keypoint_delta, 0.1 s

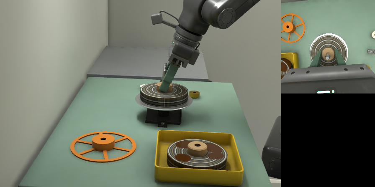R 68 347 1021, -38 93 2, 7 1 100, 39. Camera 441, 1 34 94, 100 -2 0

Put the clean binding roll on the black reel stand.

R500500500497501469502501529
